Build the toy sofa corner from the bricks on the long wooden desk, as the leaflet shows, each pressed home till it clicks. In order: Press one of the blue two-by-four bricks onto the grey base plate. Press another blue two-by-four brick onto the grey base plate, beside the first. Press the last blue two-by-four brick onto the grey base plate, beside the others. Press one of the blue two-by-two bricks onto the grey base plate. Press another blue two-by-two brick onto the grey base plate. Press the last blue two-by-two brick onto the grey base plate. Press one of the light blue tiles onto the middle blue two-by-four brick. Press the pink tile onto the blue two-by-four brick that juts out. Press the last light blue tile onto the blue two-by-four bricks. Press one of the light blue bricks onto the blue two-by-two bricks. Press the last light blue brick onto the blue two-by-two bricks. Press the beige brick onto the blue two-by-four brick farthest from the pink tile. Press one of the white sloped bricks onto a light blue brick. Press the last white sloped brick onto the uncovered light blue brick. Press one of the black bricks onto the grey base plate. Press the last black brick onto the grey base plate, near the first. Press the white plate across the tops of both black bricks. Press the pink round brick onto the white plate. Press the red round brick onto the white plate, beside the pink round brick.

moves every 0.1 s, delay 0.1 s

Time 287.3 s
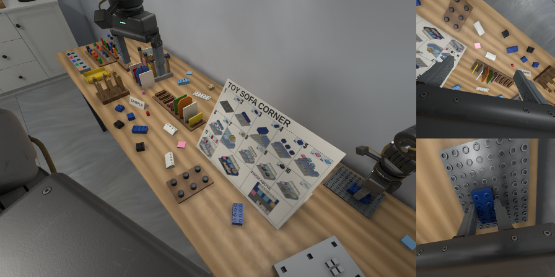C548 R627656327500600501577500563030e623554273 L457567372500600500413500549110e412489330 E530549

R500512499
R500511499
R500510499
hold
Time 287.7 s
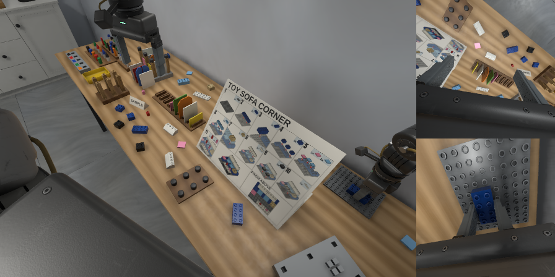C548 R628657327500600500577500563030e622555274 L457567372500600500413500549110e412489330 E530549

hold
R500505500
R500501499
R500500496
R499500491
R498500484
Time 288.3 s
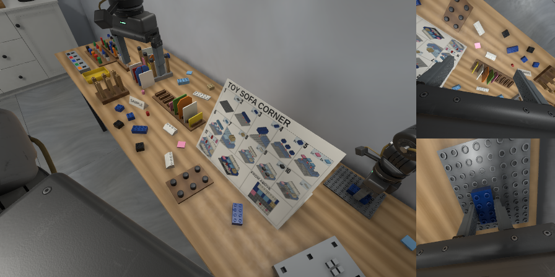C548 R627656326500600500577500563030e622554273 L456567372500600500413500549110e411489329 E530549

R497500481
R499500481
R499500484
R499500488
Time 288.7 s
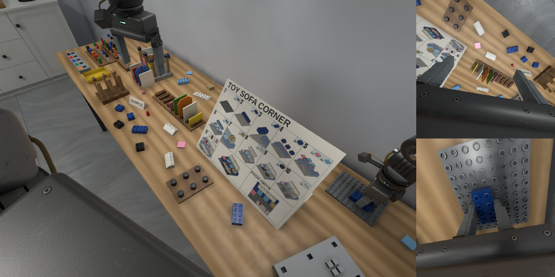C548 R626656320500600500577500563030e628553268 L456567372500600500413500549110e411489329 E530549

R499500492
hold
hold
hold
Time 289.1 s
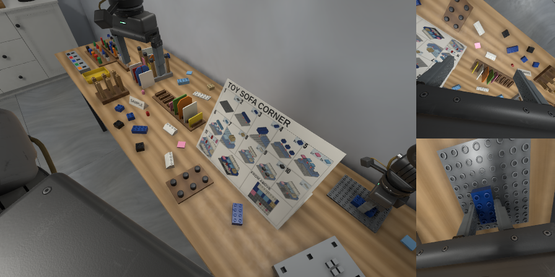C548 R626656316500600500577500563030e630552265 L456567372500600500413500549110e411489329 E530549

R500500500500500500512
hold
hold
hold
R500495500
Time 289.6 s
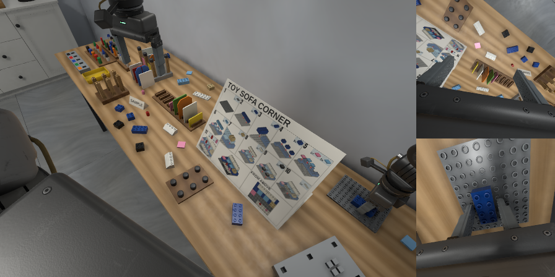C548 R626656316500600500577500563042e630552265 L456567372500600500413500549110e411489329 E530549

R500484500
R499468499
R496452497
R491440493500502500505
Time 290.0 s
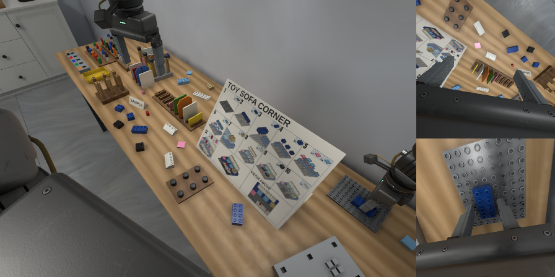C548 R626651316500600500577500563042e631548264 L456568372500600500413500549110e411489329 E530549

R484438488500504500500
R475443481500506500500
R465452473499508500500
R457465466499510501500
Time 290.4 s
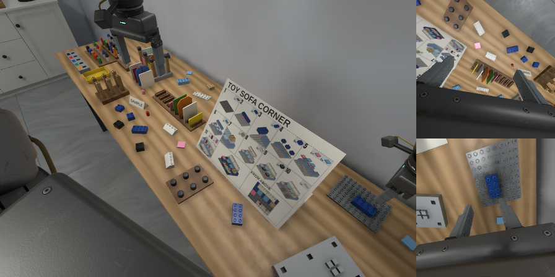C548 R620627312500600501580499560047e635532257 L456568372500600500413500549110e411489329 E530549

R451479462499511501500
R447491462499512500500e498487498
R443499463499513500500e490486509
R440505469499514501500e483491520
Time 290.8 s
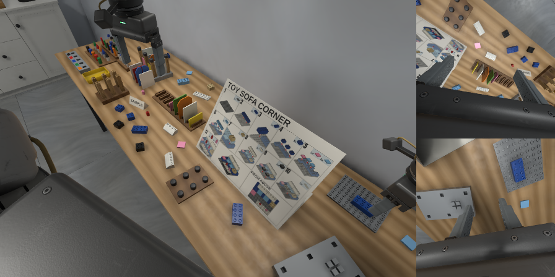C548 R602617297500600501588500547047e636525252 L456567372500600500413500549110e411489329 E530549

R437510476499514501500
R435515487499514501500
R436519497500514501500
R436522507500514501500
